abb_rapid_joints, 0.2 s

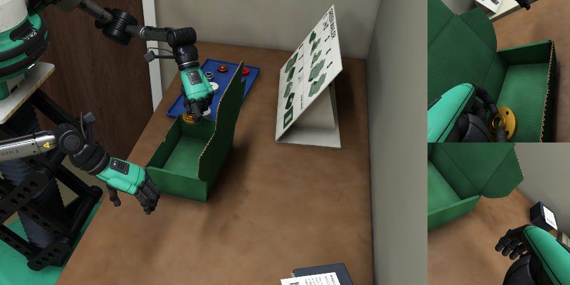R joints 37 77 -48 122 52 -51 36, 455 -267 899, -1 0 -100, 97 24 -1, 56, tips 15 12 125, 21 82 125, 4 82 125, -12 83 121, -27 85 110. L joints 37 31 -36 102 53 -73 -13, 501 84 888, -2 1 -100, -61 79 2, 13, tips 17 -27 107, 17 -65 108, 6 -45 63, -10 -42 56, -22 -42 51. Torso joints 287. Base. Camera 788 -924 1656, -17 75 -64, 98 22 0
T_ROB_R: MoveAbsJ [37.0,77.0,-48.5,121.8,52.2,-51.5,35.9], vmax, fine, tool0;
T_ROB_R: g_MoveTo 55.8;
T_ROB_R: Set_thumb [14.8,11.6,124.5];
T_ROB_R: Set_index [20.9,82.4,125.2];
T_ROB_R: Set_middle [4.2,82.4,125.0];
T_ROB_R: Set_ring [-12.0,82.8,121.4];
T_ROB_R: Set_little [-27.0,84.7,109.6];
T_ROB_L: MoveAbsJ [36.8,31.3,-36.0,101.6,53.4,-73.2,-13.0], vmax, fine, tool0;
T_ROB_L: g_MoveTo 12.8;
T_ROB_L: Set_thumb [17.1,-27.3,106.6];
T_ROB_L: Set_index [17.4,-65.3,107.6];
T_ROB_L: Set_middle [6.2,-44.7,62.6];
T_ROB_L: Set_ring [-10.5,-42.3,56.3];
T_ROB_L: Set_little [-22.0,-41.7,51.0];
Set_torso [286.9];
Set_base [0.0,0.0,0.0];

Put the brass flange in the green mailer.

T_ROB_R: MoveAbsJ [37.0,77.0,-48.5,121.9,52.1,-51.5,36.0], vmax, fine, tool0;
T_ROB_R: g_MoveTo 55.7;
T_ROB_R: Set_thumb [15.1,12.4,124.5];
T_ROB_R: Set_index [21.0,82.8,125.2];
T_ROB_R: Set_middle [4.3,82.2,124.9];
T_ROB_R: Set_ring [-12.0,82.1,121.3];
T_ROB_R: Set_little [-27.0,84.8,109.5];
T_ROB_L: MoveAbsJ [35.4,28.0,-38.7,97.5,49.4,-68.4,-12.9], vmax, fine, tool0;
T_ROB_L: g_MoveTo 0.0;
T_ROB_L: Set_thumb [17.2,-33.6,103.3];
T_ROB_L: Set_index [18.5,-57.4,104.3];
T_ROB_L: Set_middle [6.2,-44.8,62.6];
T_ROB_L: Set_ring [-10.7,-42.5,56.1];
T_ROB_L: Set_little [-21.6,-41.7,50.9];
Set_base [0.2,0.1,0.0];
